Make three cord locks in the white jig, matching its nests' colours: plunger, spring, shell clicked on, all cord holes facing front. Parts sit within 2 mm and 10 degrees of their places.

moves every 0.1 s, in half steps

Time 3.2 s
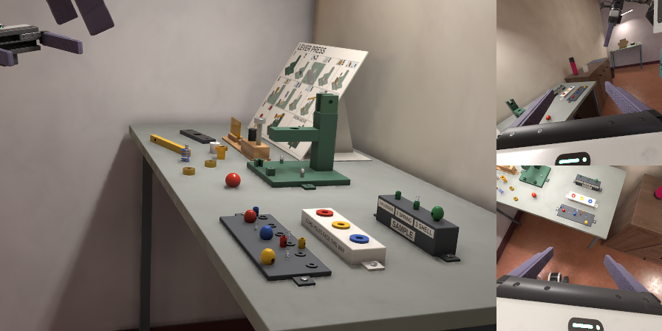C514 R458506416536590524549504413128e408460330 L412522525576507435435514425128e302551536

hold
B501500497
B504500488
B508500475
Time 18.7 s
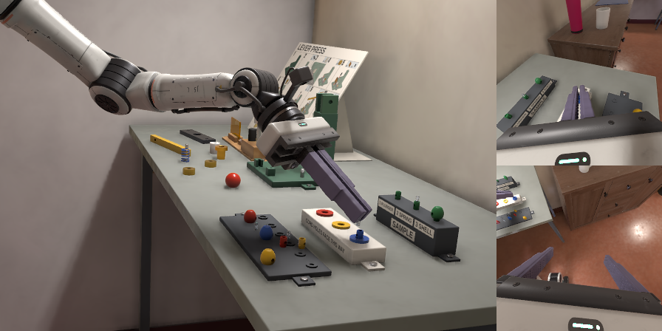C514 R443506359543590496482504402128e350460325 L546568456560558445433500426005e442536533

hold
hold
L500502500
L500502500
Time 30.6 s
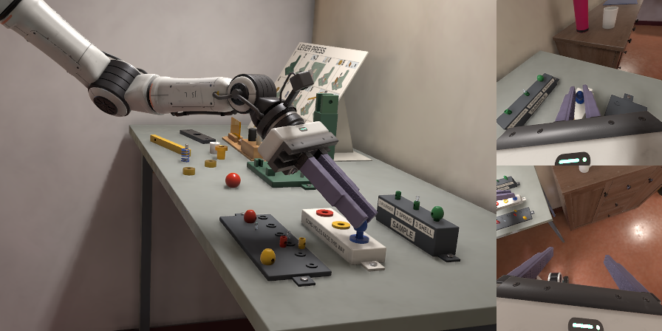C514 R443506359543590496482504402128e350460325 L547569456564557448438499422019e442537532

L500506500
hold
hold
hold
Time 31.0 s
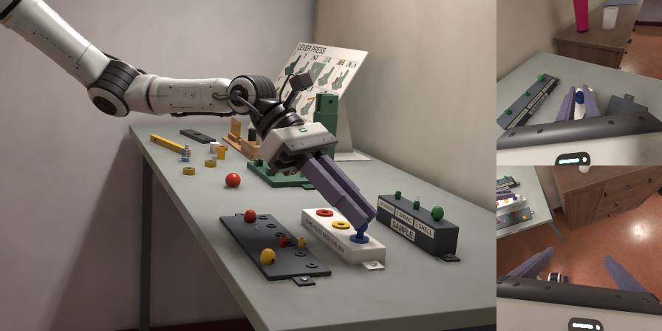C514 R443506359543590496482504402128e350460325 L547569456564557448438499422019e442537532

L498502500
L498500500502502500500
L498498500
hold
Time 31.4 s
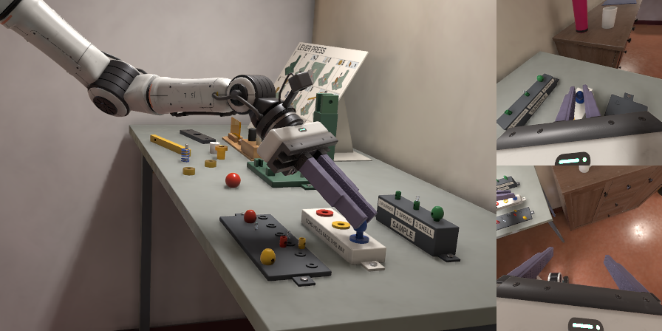C514 R443506359543590496482504402128e350460325 L547569456564557448437500422019e442537532

L500502500
L500506500
L500508500
hold
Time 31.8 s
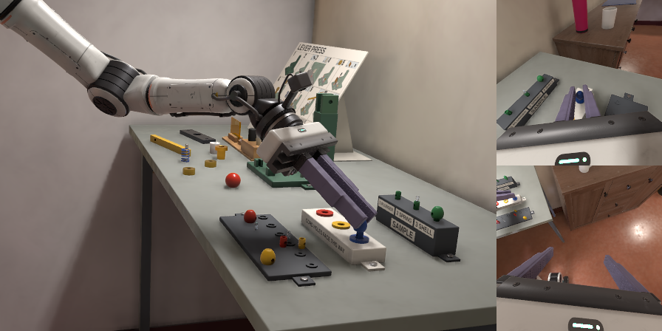C514 R443506359543590496482504402128e350460325 L547569456564556448437500422019e441537532

hold
L498504500500498502500
L498500500501498504500
hold
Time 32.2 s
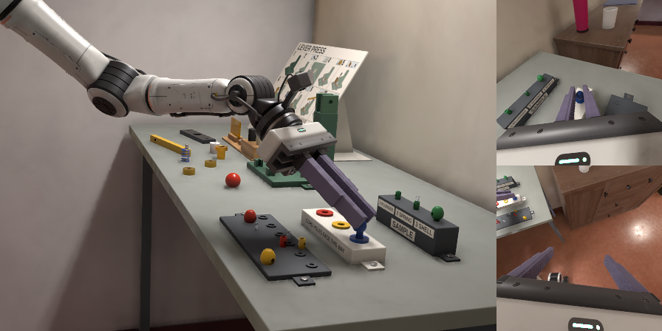C514 R443506359543590496482504402128e350460325 L546569456564557449438500422019e441537532

hold
L500504500
L500506500
L500508500
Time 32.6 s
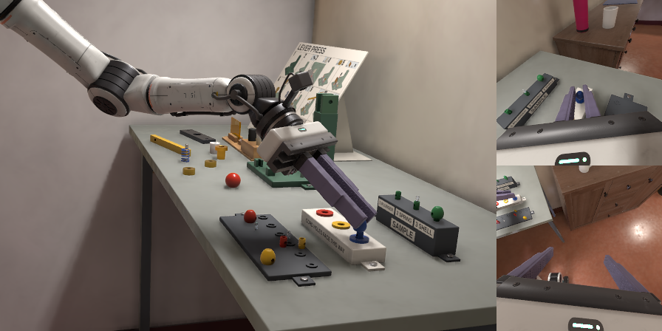C514 R443506359543590496482504402128e350460325 L547569456564557449438500422019e442537532

hold
hold
L500504500
L500500500500502500500
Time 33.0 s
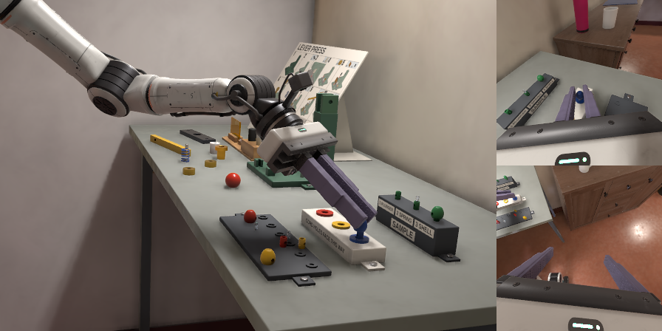C514 R443506359543590496482504402128e350460325 L547569456564557449438500422019e442537532

L500498502
L502500502
L502502500
L500506500
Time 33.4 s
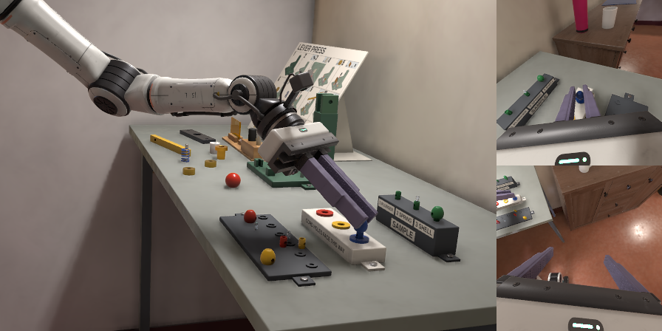C514 R443506359543590496482504402128e350460325 L547570456564557448437500422019e442536532

L500506500
hold
hold
hold
L500502500
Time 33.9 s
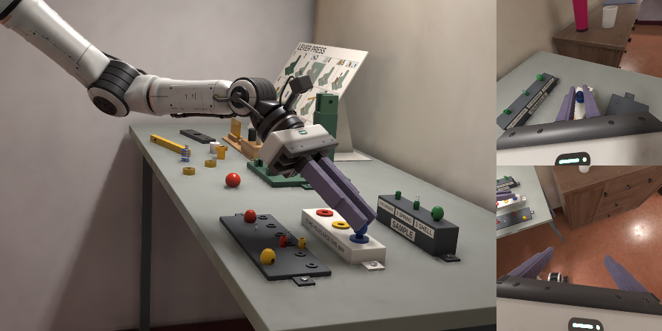C514 R443506359543590496482504402128e350460325 L547570456564557448437500422019e442537532

L500506500
hold
L500504500498500500510
L500502500500500500508
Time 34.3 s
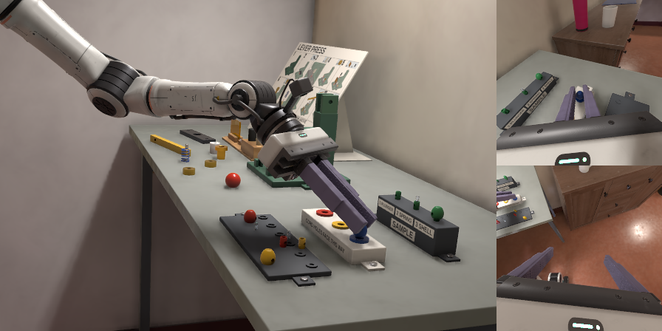C514 R443506359543590496482504402128e350460325 L547572456564557448437499422019e441537532

hold
L500500498500500500500
L500498500
L500492500
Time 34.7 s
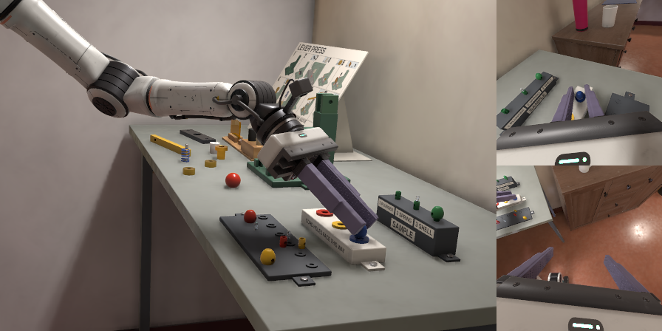C514 R443506359543590496482504402128e350460325 L547571456564557448437499422027e441537532

L500486502
L498484502
L498486502500500500487
L498490500
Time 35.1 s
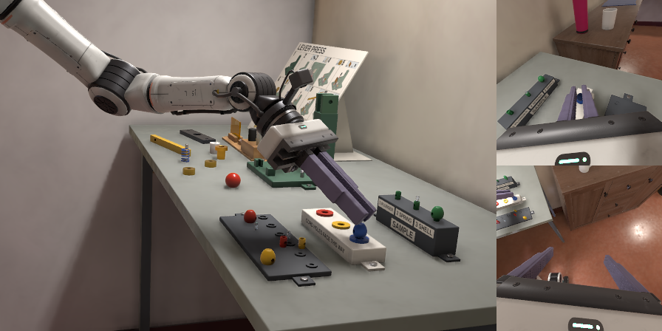C514 R443506359543590496482504402128e350460325 L547568456564557448437499422014e442536533

L500494500
L500498500
hold
L500500500500500500486
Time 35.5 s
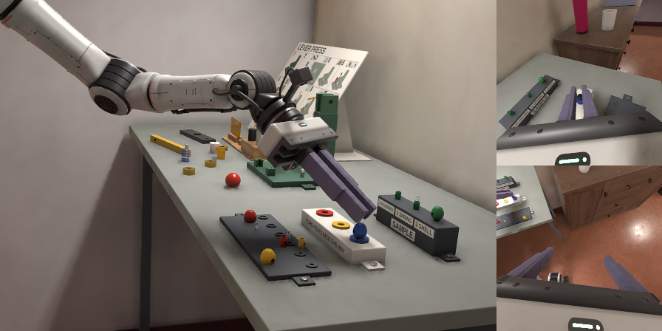C514 R443506359543590496482504402128e350460325 L547567456564557448437499422004e442536533

hold
L500502500
L498508500500500502500
L498516500
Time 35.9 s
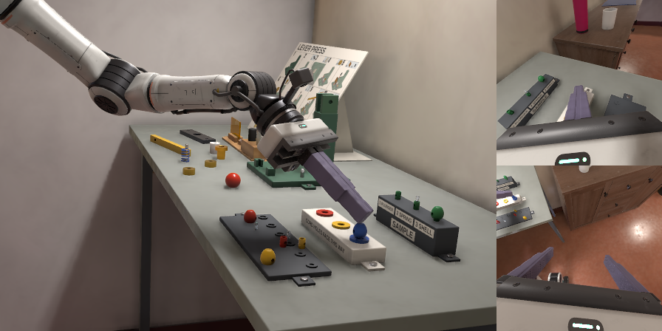C514 R443506359543590496482504402128e350460325 L546568456563557448437499422000e442536533

L496528503503500505500
L493544508506500509500
L490562510508500511500
L488580513511500514500
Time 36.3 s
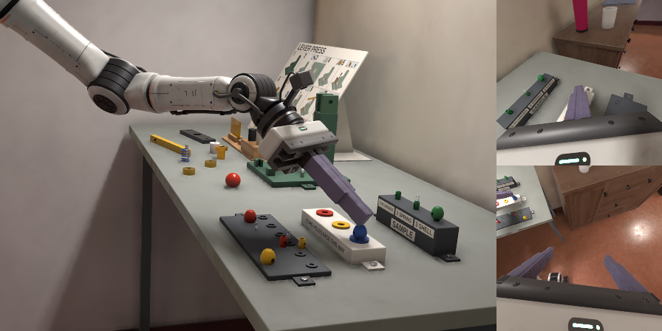C514 R443506359544590496482504402128e350460325 L547569456563557448437499422000e442536532

L486588513512500518500
L484596513512500520500
L484598513
L484594513
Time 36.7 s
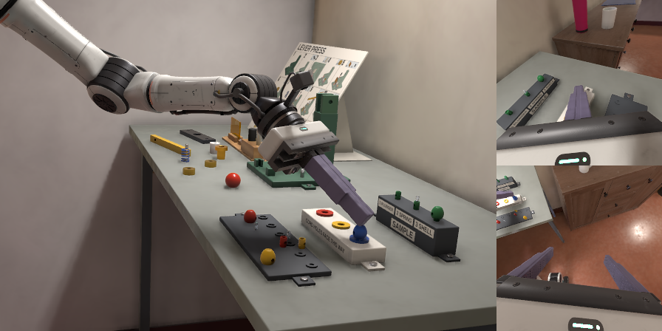C514 R442506359544590496482504402128e350460325 L547569456563557448437499423000e442536532

L488568511509500514500
L491538506506498509500
L496512503503498505500
L502492500500500502500
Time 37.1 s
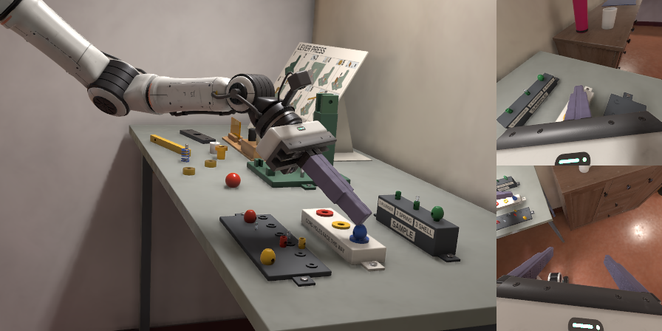C514 R443506359543590496482504402128e350460325 L546569456563557448437499422000e441537533

L504488497500500500500
L502488498
hold
hold
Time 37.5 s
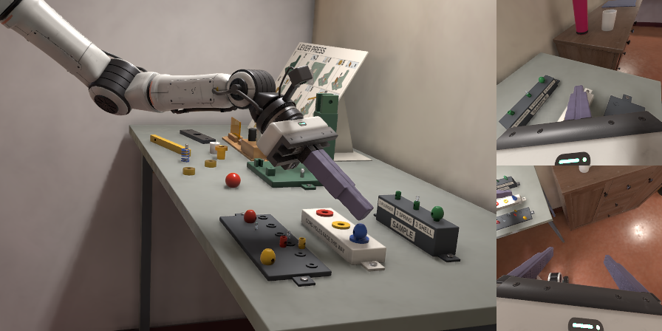C514 R443506359543590496482504402128e350460325 L546567456564557448437499422000e442536533

hold
hold
L494494501502504502520
L484486501505508503500
L470488502507516505500
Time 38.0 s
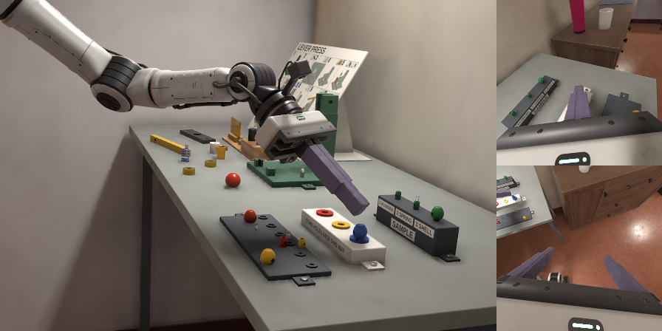C514 R443506359543590496482504402128e350460325 L544565456560559446434500425008e442535535

L459494498512526508500
L455502499514530509500
L452510496515530511500
L452516496515530511500
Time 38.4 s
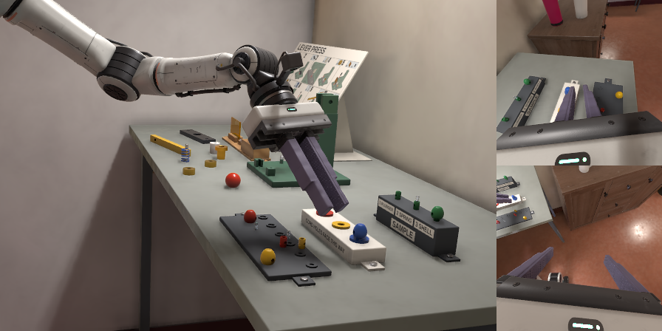C514 R443506359543590496482504402128e350460325 L534566456543569442419502442020e444530538

L454518495512530510500
L460522494512528510500
L468524494510522508500
L480522494507514505500
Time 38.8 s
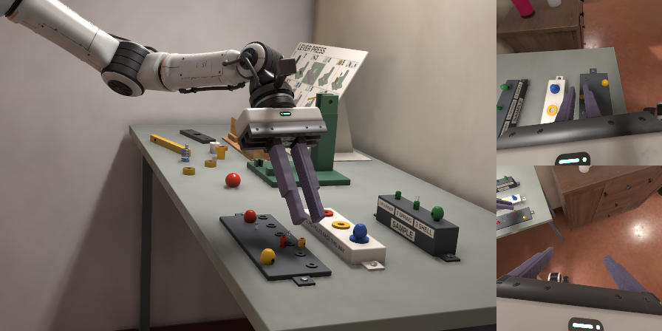C514 R443506359543590496482504402128e350460325 L526571455528576441409500458020e446528538

L489522498505508503500
hold
L500504500
hold
hold
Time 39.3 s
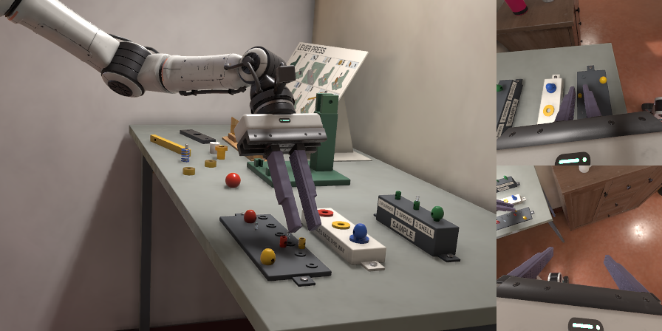C514 R443506359543590496482504402128e350460325 L525573454526577441408500460020e446528537

L502506498
L502514498
L502516498
L502514498
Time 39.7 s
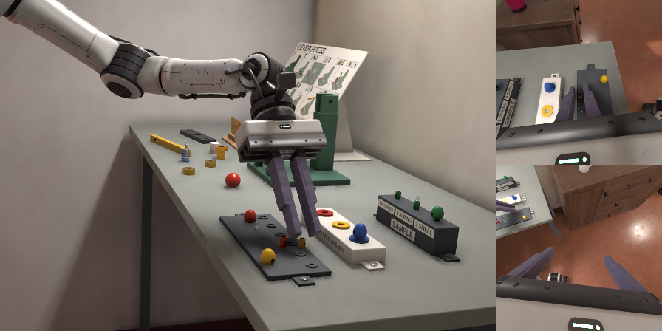C514 R443506359543590496482504402128e350460325 L525576454526577441408500460020e446529536

L502512498
L500510500
hold
hold
L500498500500500500488
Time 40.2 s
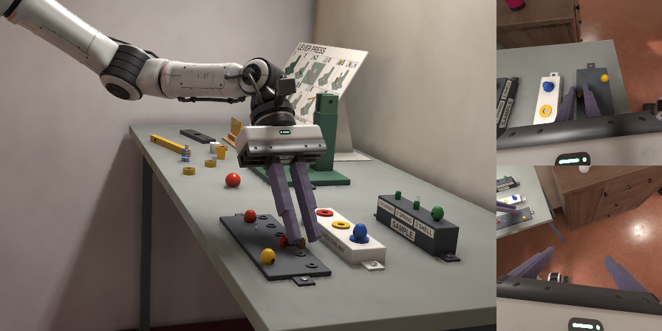C514 R443506359543590496482504402128e350460325 L525577454526577441408500460020e446529535

hold
L502500500
hold
hold
hold
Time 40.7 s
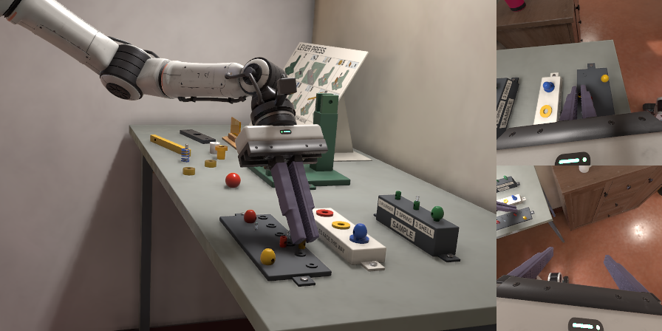C514 R443506359543590496482504402128e350460325 L526577454526577441408500460010e446529535

L500488502500496500497
L505474505500490500505
L513468512500480500500
L520470516500472500500
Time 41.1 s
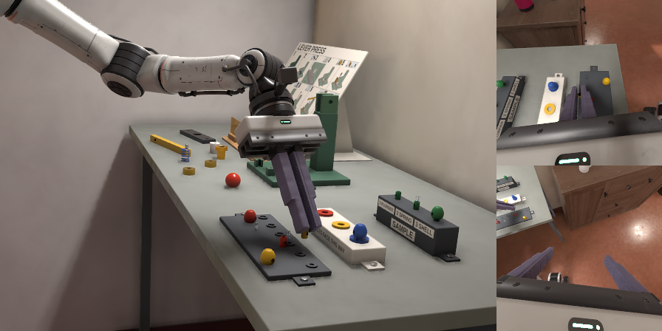C514 R443506359543590496482504402128e350460325 L527573455530577444412500453009e446528537

L523478520500466500500
L523484522500464500500
L523488520500464500500
L523490522500464500500
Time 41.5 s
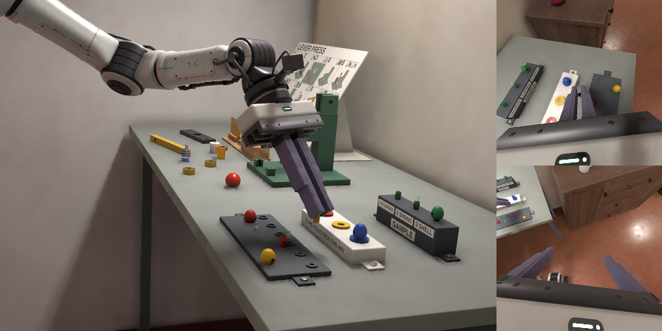C514 R443506359543590496482504402128e350460325 L532568460544577454428500431009e446528539

L523494522500464500500
L523496520500464500500
L523498520500462500500
L523500522500462500500e499514478
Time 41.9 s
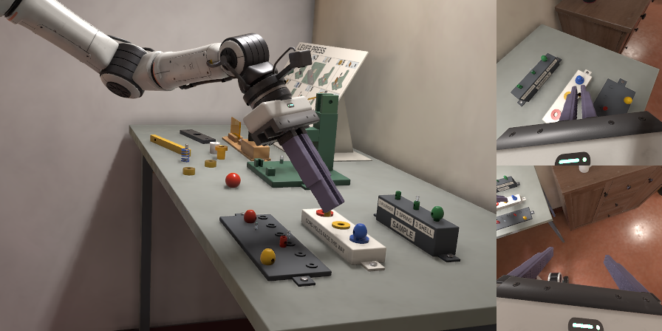C514 R443506359543590496482504402128e350460325 L537568464555577468450500414009e446529537

L523502522500464498500
L521506522500464498500
L519510521500468500500
L515512515500476500500
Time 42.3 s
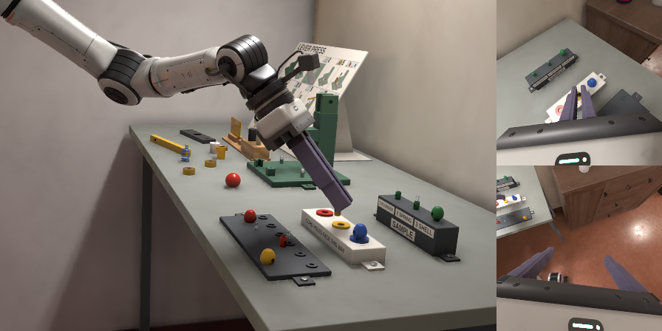C514 R443506359543590496482504402128e350460325 L542569469562576483474500403009e446531531

L510512508500484500500
L505512505502490500500
L503508504
hold
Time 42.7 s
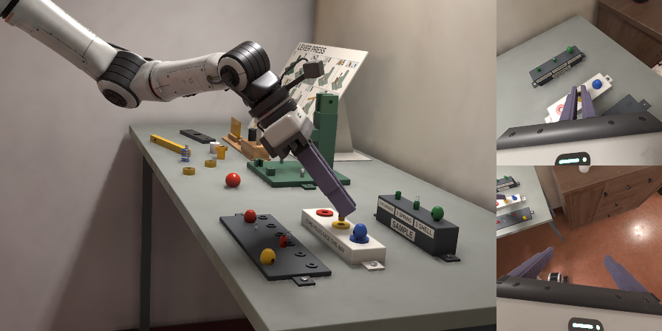C514 R443506359543590496482504402128e350460325 L543571471564576489482500402009e447532529

hold
hold
L500504500
L500508502
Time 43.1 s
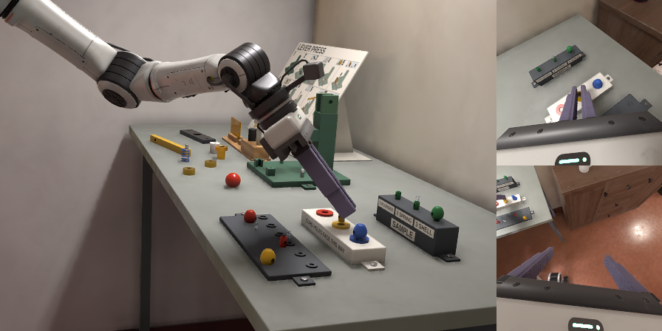C514 R443506359543590496482504402128e350460325 L543572471564576489482500402009e447532529

L500510502
L500508502
L498508502500500502500
L498508502
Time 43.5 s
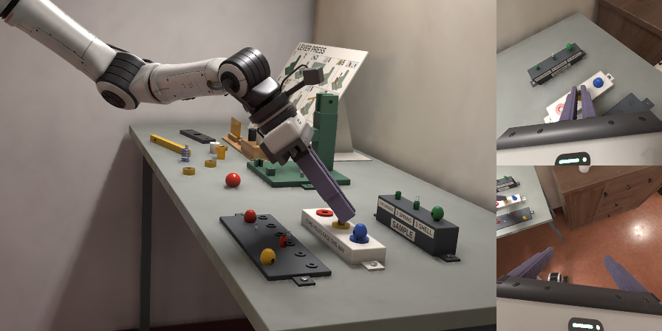C514 R443506359543590496482504402128e350460325 L543573471563577489482500402009e446533529

L498506502
hold
L498506502500498502500
hold
hold
L500500500500500500500
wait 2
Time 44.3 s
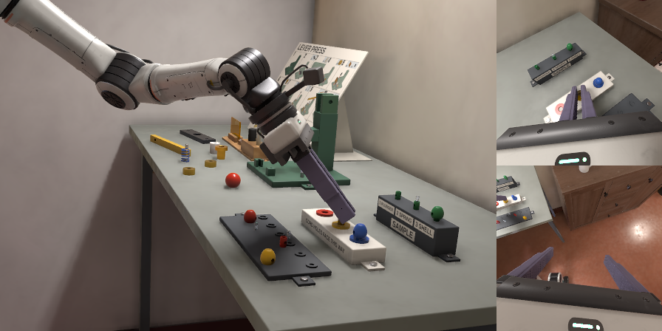C514 R443506359543590496482504402128e350460325 L543573471563577489483500402009e446533529

hold
L500500500500500500510
L500500500500500500508
hold
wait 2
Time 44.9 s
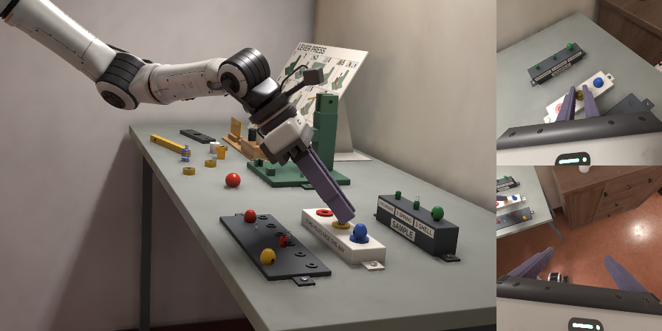C514 R443506359543590496482504402128e350460325 L543573471563577489483500401017e446533529

L496492501
L490480502
L480456502500504498500
L469436500499510496500
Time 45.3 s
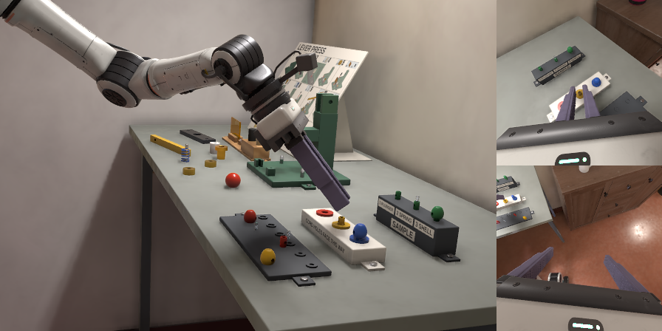C514 R443506359543590496482504402128e350460325 L540566471564576487480500402017e446532531

L458442496496518493500
L451464492493524487500
L453492489493528485500
L457512489493528485500
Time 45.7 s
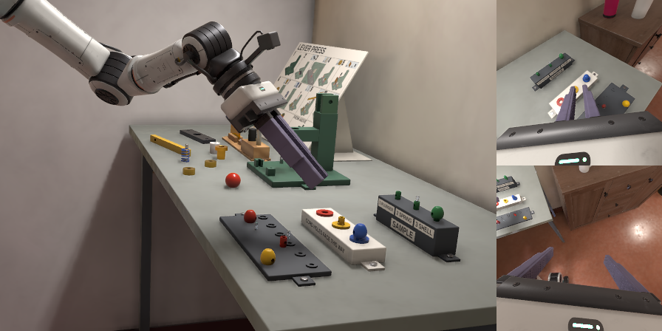C514 R443506359543590496482504402128e350460325 L530560469567568472463499407017e439533543

L460528486493528485500
L462538485493528485500
L469544488495526487500
L475544489496522489500
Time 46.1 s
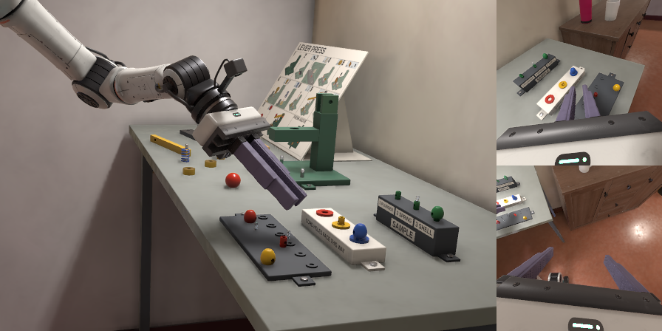C514 R443506359543590496482504402128e350460325 L522569467567560456445500417017e429537552

L486536493496514493500
L493526495
L497516496500502500500
hold
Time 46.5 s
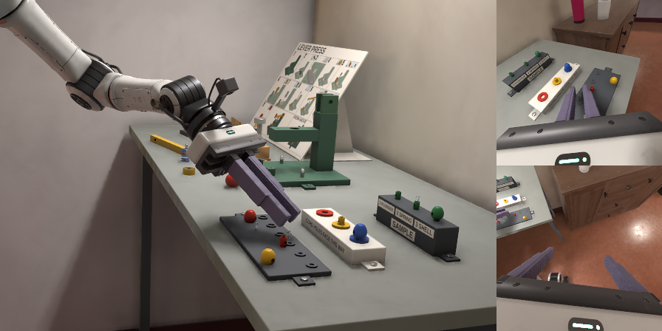C514 R443506359543590496482504402128e350460325 L520574466566558452441500419017e425538553

hold
hold
L502504500
L504510499
L504516499
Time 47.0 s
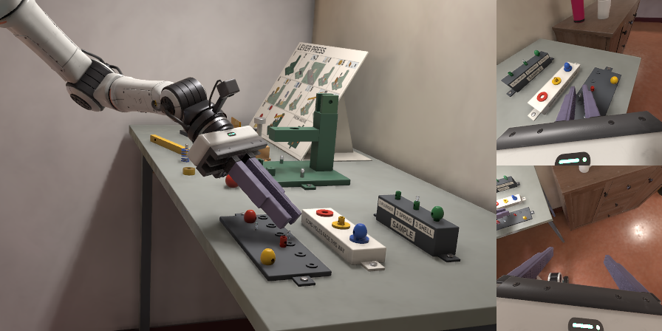C514 R443506359543590496482504402128e350460325 L521575465566558452441500419017e426538553

L504516499
L502512500
L500506500
hold
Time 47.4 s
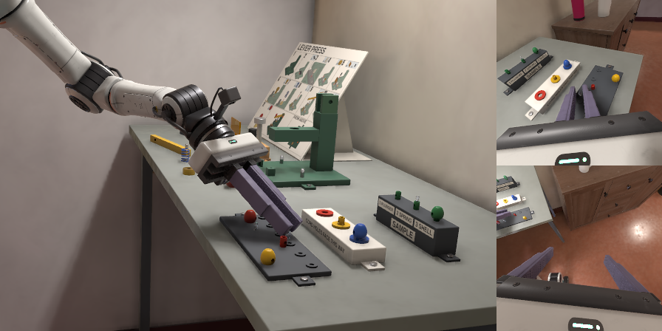C514 R443506359543590496482504402128e350460325 L521577465566558452441500419017e425539552

hold
L500500500500500500489
hold
hold
hold
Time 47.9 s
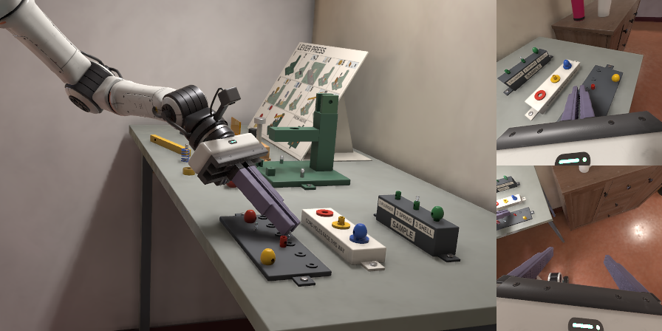C514 R443506359543590496482504402128e350460325 L521577465566558452441500419005e425539552

hold
hold
L502490500500500500497
L506476501
L522460508
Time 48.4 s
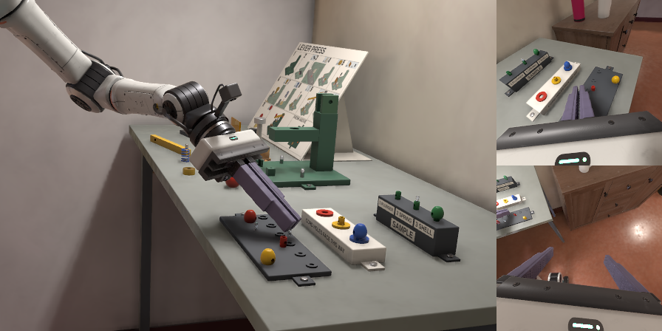C514 R443506359543590496482504402128e350460325 L522575465566558452441500419004e426538552

L541454512500500500508
L558460514
L565474517
L561490516
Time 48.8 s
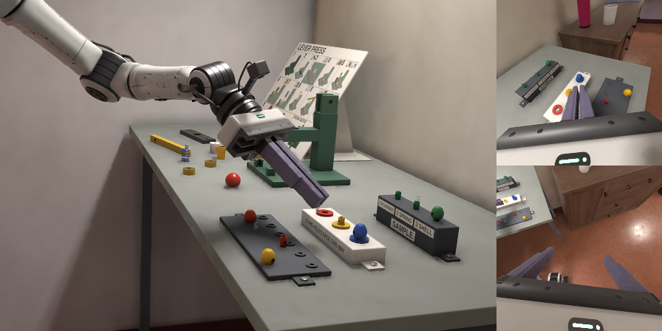C514 R443506359543590496482504402128e350460325 L534567469566558452441500419005e434533551

L552502514
L533510510
L515512503
L504510501
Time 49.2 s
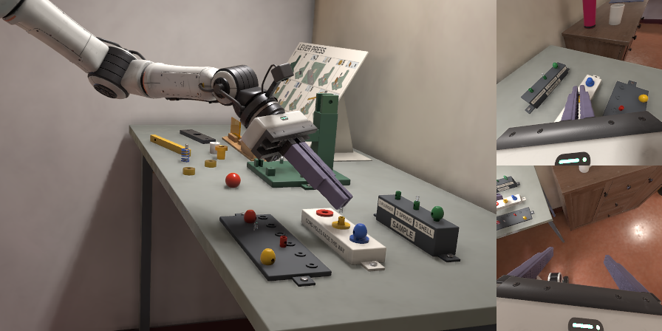C514 R443506359543590496482504402128e350460325 L541568471566558452441500419005e437531549

hold
hold
hold
L500502500500502500500e503492505
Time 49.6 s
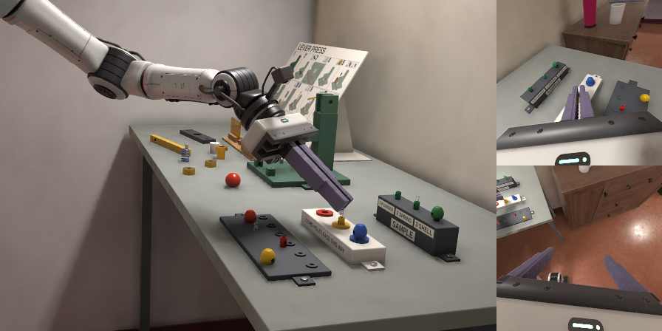C514 R443506359543590496482504402128e350460325 L541569471566558452441500419005e437531548

L500504500498502502500
L502504502
L500506500
L500506498
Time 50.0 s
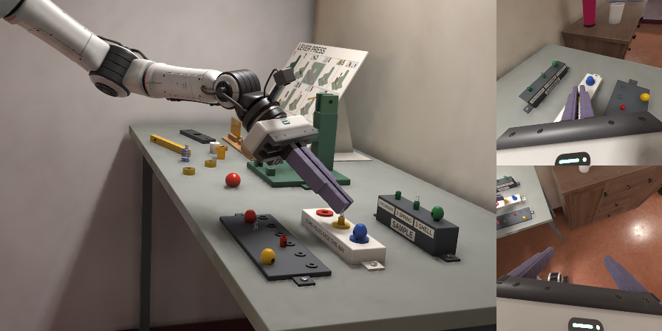C514 R443506359543590496482504402128e350460325 L542570471565558451440499420005e438530549

L500506500
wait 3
L500502500500500500510
L500502500500500500509
hold
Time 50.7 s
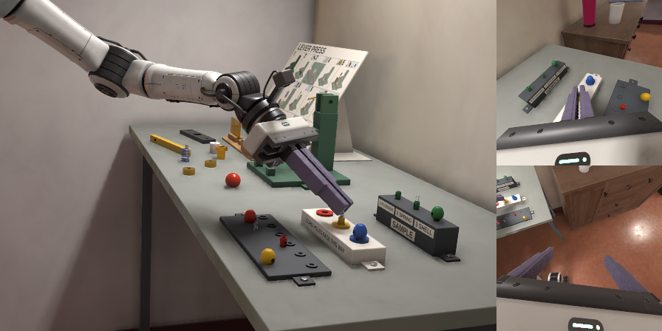C514 R443506359543590496482504402128e350460325 L542570471565558451440499420005e438530549

hold
hold
hold
L500496500
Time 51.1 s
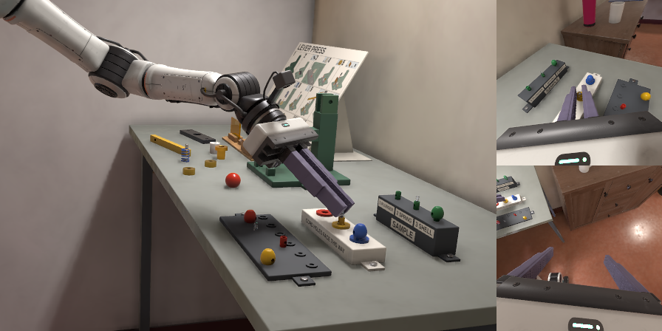C514 R443506359543590496482504402128e350460325 L542571471565558451440499420014e438531549

L494486499500504500500
L489476496500508500500
L478474484500518500500
L468476474500528500515
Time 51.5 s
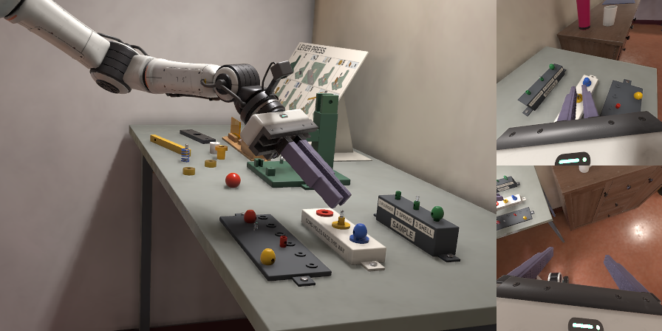C514 R443506359543590496482504402128e350460325 L539566469561558446435499424014e438528551

L465480470500532500500
L465488468500534500500
L467494468500534500500
L466496466500534500500
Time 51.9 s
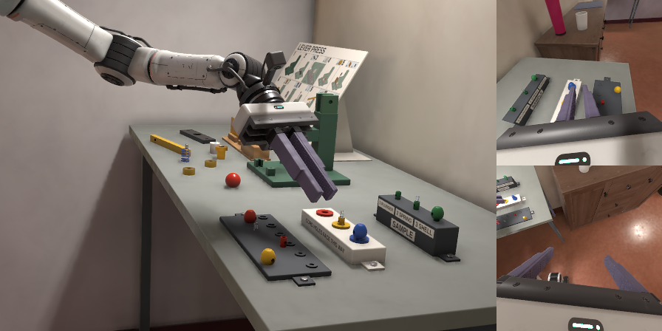C514 R443506359543590496482504402128e350460325 L531563462546558433418499443028e440525552

L466496464500534500500
L466500464500536498500
L468504464500536498500
L468504464500534500500
